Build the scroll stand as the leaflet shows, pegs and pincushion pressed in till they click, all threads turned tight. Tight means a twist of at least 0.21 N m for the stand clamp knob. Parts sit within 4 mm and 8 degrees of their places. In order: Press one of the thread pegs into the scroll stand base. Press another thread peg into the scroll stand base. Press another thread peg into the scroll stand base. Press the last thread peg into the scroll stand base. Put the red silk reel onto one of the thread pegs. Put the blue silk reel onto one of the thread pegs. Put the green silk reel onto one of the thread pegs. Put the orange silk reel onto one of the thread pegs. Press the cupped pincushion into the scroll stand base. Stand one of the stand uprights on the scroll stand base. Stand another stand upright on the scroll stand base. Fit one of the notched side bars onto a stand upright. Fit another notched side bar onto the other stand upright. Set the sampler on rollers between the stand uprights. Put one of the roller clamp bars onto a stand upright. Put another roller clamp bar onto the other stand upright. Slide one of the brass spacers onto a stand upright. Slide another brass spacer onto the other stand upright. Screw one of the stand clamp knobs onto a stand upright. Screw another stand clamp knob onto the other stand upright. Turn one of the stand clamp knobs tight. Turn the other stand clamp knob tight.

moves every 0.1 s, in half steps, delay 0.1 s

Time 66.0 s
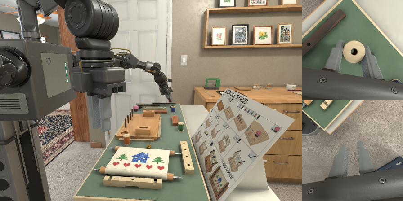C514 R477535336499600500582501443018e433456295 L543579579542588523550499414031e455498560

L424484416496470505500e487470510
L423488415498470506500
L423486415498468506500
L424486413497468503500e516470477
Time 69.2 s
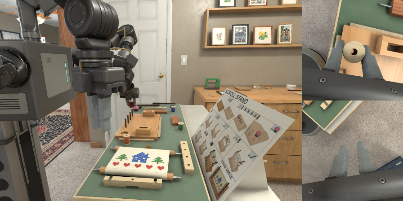C514 R477535336499600500582500443018e433456295 L473570508504586551600500492031e470465512

L499510507
L502514501
L500516500
L500514500
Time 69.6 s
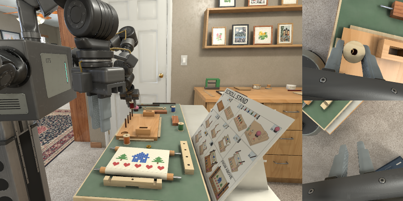C514 R477535336499600500582501443018e433456295 L473572510504585552600500492031e471467513

L500510500
hold
hold
L500498500
hold
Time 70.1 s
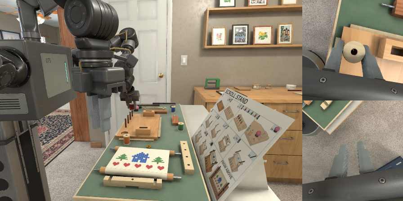C514 R477535336499600500582500443018e433456295 L473574510504585552600500491031e472469513

hold
L500506500
L500514500
L500528500
L500538500
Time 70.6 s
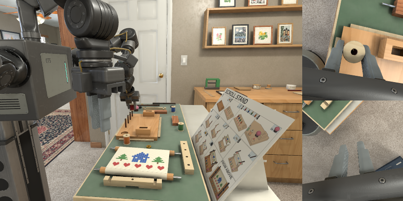C514 R477535336499600500582500443018e433456295 L473575510505586552600500491031e473470513

L499542502
L499540502
L500528500
L500516500
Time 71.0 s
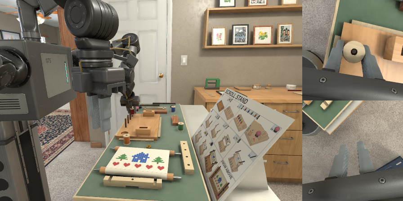C514 R477535336499600500582500443018e433456295 L473583510504586552600500492031e475478512

hold
hold
L500502500499500502511
hold
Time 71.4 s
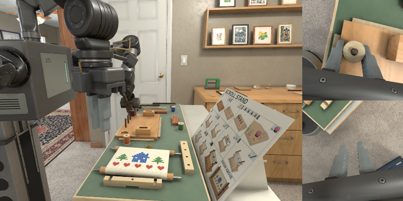C514 R477535336499600500582500443018e433456295 L473585510505586552600500492031e476479512

hold
hold
hold
hold
L500488500e497484495
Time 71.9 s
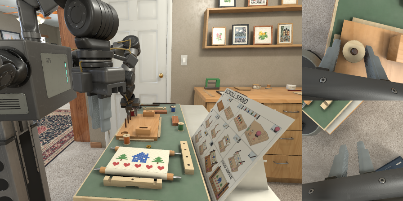C514 R477535336499600500582501443018e433456295 L473585510504586551600501492042e476480512

L499474502
L499452502
L502434501500502500500
L516434508497506500500
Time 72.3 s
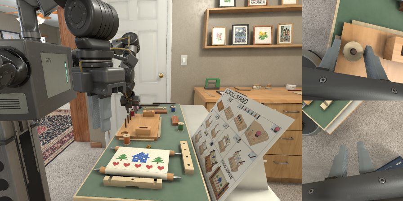C514 R477535336499600500582501443018e433456295 L473580510504586551600500491042e474474512

L534448518495514503508
L559474529491522508500
L577496538489530509500e477492562
L583506544489532509500
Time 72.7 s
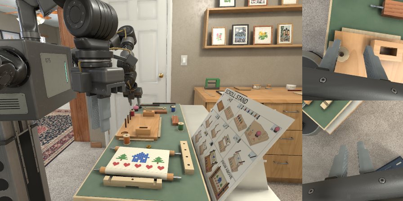C514 R477535336499600500582500443018e433456295 L480570513506588547598502482044e469465520

L585506542489534509500
L584506539489534507500e485522558
L585506542489536507500e488530555
L585508542491536505500e488538555
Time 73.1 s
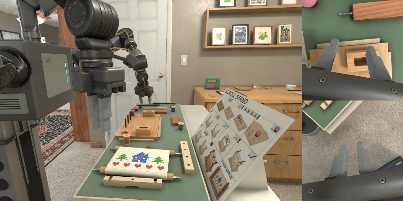C514 R477535336499600500582500443018e433456295 L498571521510592538591507459050e465467532

L585508542491536505500e490542549
L583508541490536502500e494546542
L583506541492536501500e497548534
L583506541492536501500e503548521
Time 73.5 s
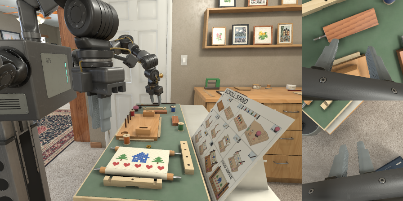C514 R477534336499600500582500443018e433456295 L515572530515595528577507437050e463475542

L585506542492536501500e508546509
L586508541493536499500e511538496
L584510539493536499500e518536481
L576520534494532498500e525546474
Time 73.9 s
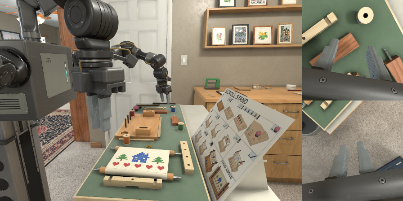C514 R477535336499600500582500443018e433456295 L532573538520596518559503419050e465484544

L562528528497526497500e524550471
L536524517498516499500e515538482
Le505516494
L501502498
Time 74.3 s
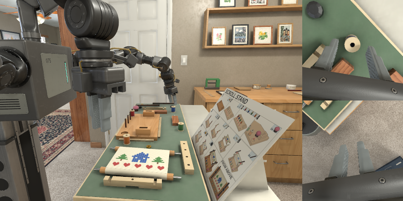C514 R477535336499600500582500443018e433456295 L545577545523597511543500410050e470493538

L500500497
hold
hold
hold
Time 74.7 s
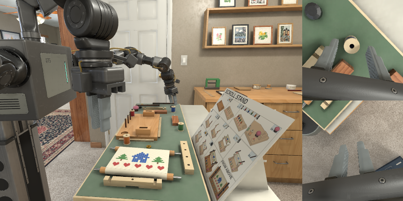C514 R477535336499600500582500443018e433456295 L545577544523597511542500409050e470493538

hold
L499502502
hold
hold
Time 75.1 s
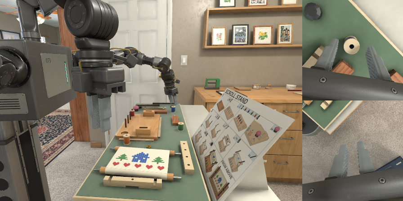C514 R477535336499600500582500443018e433456295 L545578544523597511542500409050e470493538

hold
L498506499
L498514499
L498526499
L501538498
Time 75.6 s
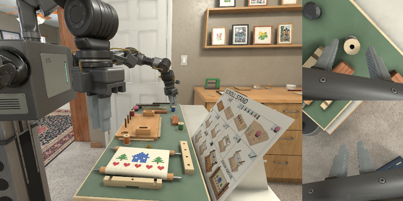C514 R477535336499600500582500443018e433456295 L545579544523597511543500410050e470494538

L501544498500500497500
L501544498
L500532500
L498520499
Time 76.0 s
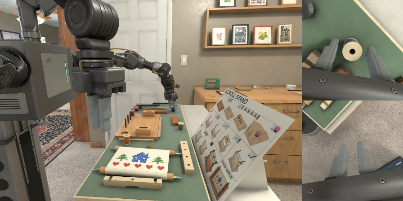C514 R477535336499600500582501443018e433456295 L545588544524597511543500410050e470500538

L500508500
hold
L500500500
L500500500500500500460
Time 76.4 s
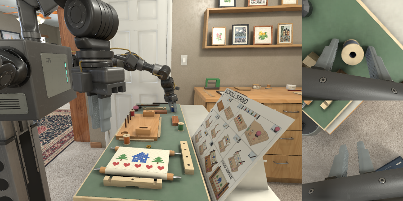C514 R477535336499600500582500443018e433456295 L545591544524596511543500410050e470502538

L500500500500500500460
L500500500500500500460
L499500502500500500460
hold
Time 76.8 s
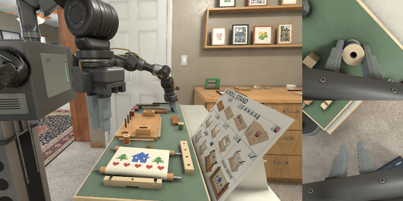C514 R477535336499600500582500443018e433456295 L545591544524596511543500409031e470502538

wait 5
L500498500
hold
hold
hold
L495476496500498500500
L488452490500496500500
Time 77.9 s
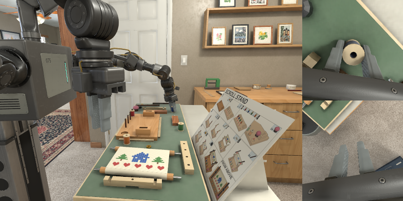C514 R477535336499600500582500443018e433456295 L545590544524597511543500410031e470502538

L466436475499486502500
L445436460497478503500
L432442451497472503500
L426452446497470503500e475454526
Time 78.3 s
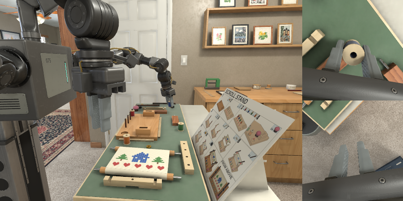C514 R477535336499600500582501443018e433456295 L537578538522597513553499415031e467493544

L422466440497468503500e482460516
L419474438499468504500e490462502
L416482435499466504500e495456491
L413488435499464504500e500456482
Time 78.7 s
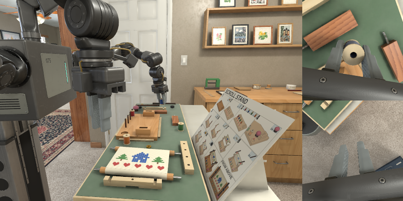C514 R477534336499600500582501443018e433456295 L521571526518597516570499429031e463484548

L412490434500462503500e503458474
L412490434500464503500e506458468
L412490434500464503500e507450457
L412490434500464503500e510460454
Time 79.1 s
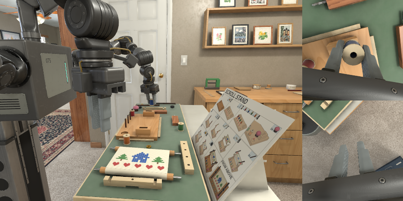C514 R477535336499600500582501443018e433456295 L503568513513597520586499449031e463475543

L412488434502464501500e513470453
L412490434502464501500e513462441
L413490433503464500500e514460431
L413492435503464500500e515474432
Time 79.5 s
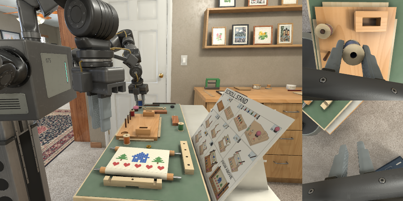C514 R477534336499600500582500443018e433456295 L485566499507597524596499472031e465467533

L428506445502470501500e519496443
L448518459502478501500
L473518480
L490510494
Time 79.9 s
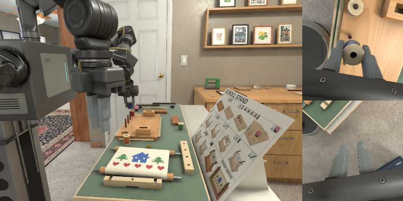C514 R477535336499600500582500443018e433456295 L472568489503596526600499491031e468464521

L498502499499498502500
hold
hold
hold
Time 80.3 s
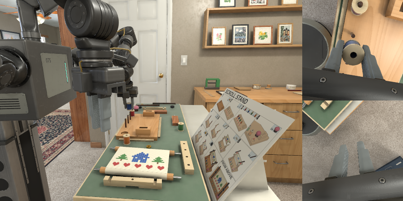C514 R477535336499600500582500443018e433456295 L472568489502597526600500492031e469465520

hold
L502502504
L501504508
L500506513
L498506514
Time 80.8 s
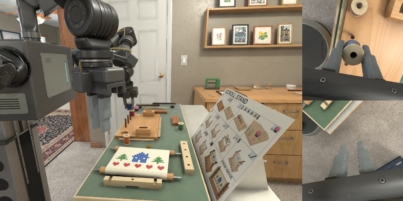C514 R477535336499600500582500443018e433456295 L472569490502597526600500492031e469466520

L500506516
L500504516
L500504513
L501506508
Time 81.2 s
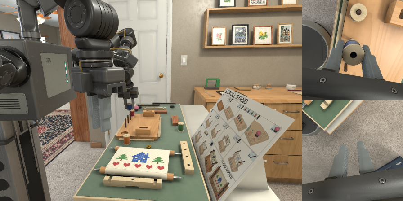C514 R477535336499600500582500443018e433456295 L472570493502597526600500492031e469467523

L501512506
L500516503
L500516500
L501514498
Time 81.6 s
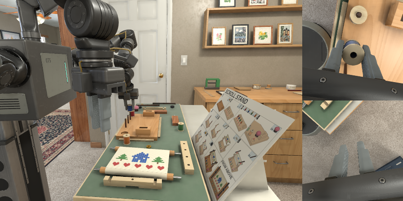C514 R477535336499600500582500443018e433456295 L472573494502597526600500492031e469469524

hold
hold
hold
L499506502
L499516502
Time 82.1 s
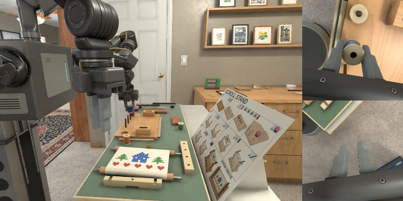C514 R477535336499600500582500443018e433456295 L472574494502597526600500492031e470470524

L500528500
L500538500
L500542500
L500538500
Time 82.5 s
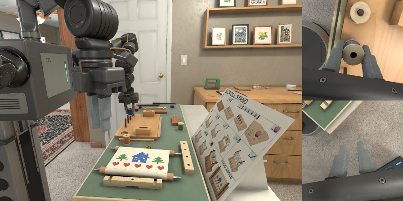C514 R477535336499600500582500443018e433456295 L472579494502597526600500492031e472475523

L500526500
L500516500
hold
hold
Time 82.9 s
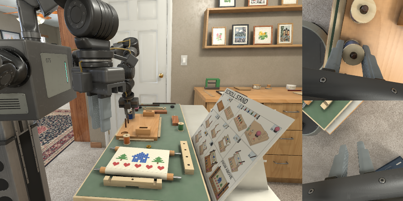C514 R477535336499600500582500443018e433456295 L472585494502597526600500492031e473480523

hold
L499500502500500500511
hold
hold
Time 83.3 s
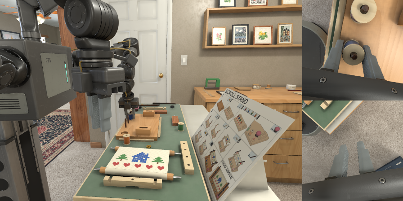C514 R477535336499600500582500443018e433456295 L472586494502597526600500492040e474481523

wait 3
L500488500
L500474500e493474499
L500450500e485452503
L501434498498500499500e476440506
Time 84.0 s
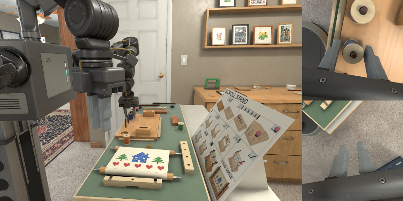C514 R477535336499600500582501443018e433456295 L472583494502597526600500492042e473478523

L515428492497496497500
L533438486494490495508
L563466474488482493500
L586494465484474492500
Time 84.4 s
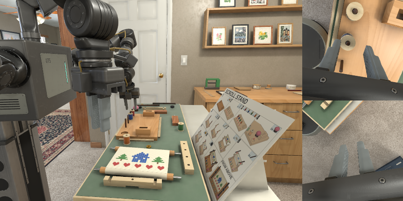C514 R477534336499600500582500443018e433456295 L475570492504597524600498495042e468467525

L597510459482470490500
L601512457481470489500
L601510457479470488500e515528489
L598508457479470491500e514526486
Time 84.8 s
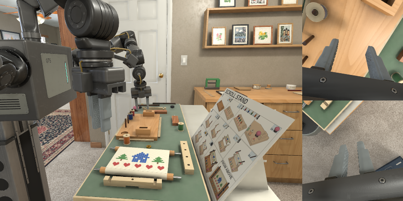C514 R477535336499600500582500443018e433456295 L494570484506599513599492515050e470471525

L598508457479472491500e518530476
L601510457478470492500e519536474
L600512455477470494500e520538470
L601510457477470494500
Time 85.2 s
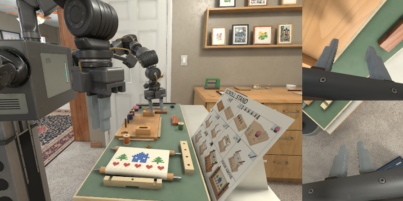C514 R477535336499600500582500443018e433456295 L515571475510599500592491537050e473477520

L601510457478470495500
L597512459478472495500
L586522460480476496500
L571530468484480497500
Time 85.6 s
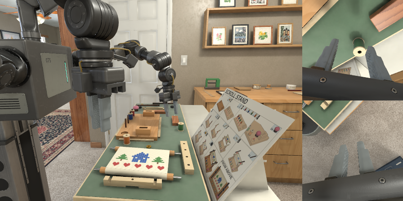C514 R477535336499600500582500443018e433456295 L535573467514598487582496557050e477486511

L541524482491488498500
hold
L501502498
hold
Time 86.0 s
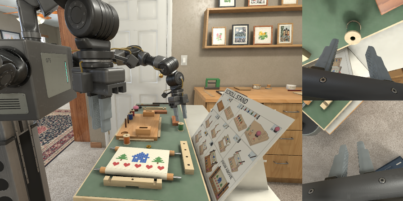C514 R477535336499600500582501443018e433456295 L545577462516597481576500564050e479493503

hold
hold
hold
L500500500
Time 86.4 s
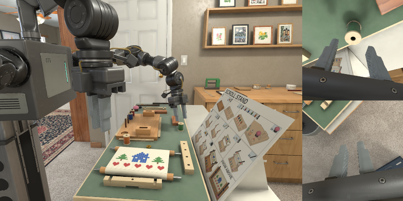C514 R477535336499600500582500443018e433456295 L545577462517597481576500564050e479493504

L500500500
hold
hold
L500508500
L498516499
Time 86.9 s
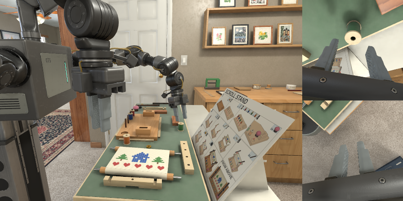C514 R477535336499600500582500443018e433456295 L545578462517597481577499564050e479493503

L498528499
L500538500
L500546500497498500500
L499546502
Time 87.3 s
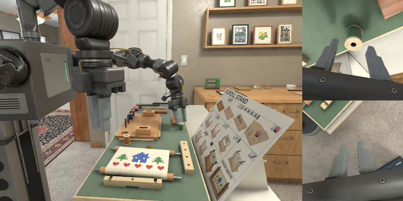C514 R477535336499600500582500443018e433456295 L545583462517597481577500564050e480497503

L499534502
L500520500
L500508500
hold
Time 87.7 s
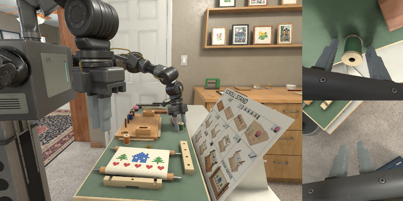C514 R477535336499600500582500443018e433456295 L545590462517596480576501565050e480502503

hold
L500500500500500500460
L500500500500500500460
L500500500500500500460
